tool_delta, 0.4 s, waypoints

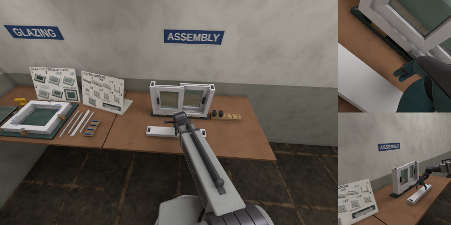R 54 804 564, -1 99 -16, 7 16 98, 89, tips 15 -5 122, 24 99 120, 6 100 123, -9 31 78, -19 33 71. Base. Head 5 48. Camera 873, 0 74 67, 100 0 0

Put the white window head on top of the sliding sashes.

R500507541501500500500t500500500i500500500m501500500r501500500l500500500 B500500500
